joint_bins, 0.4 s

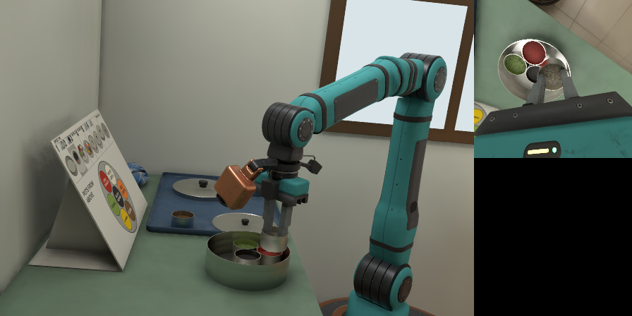R joints -47 -5 110 0 75 0, 426 396 111, 0 0 -100, -74 67 0, 31. Camera 515 1439 511, 1 -97 -24, -99 -3 10

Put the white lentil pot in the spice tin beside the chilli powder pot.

128 128 128 128 128 128 78
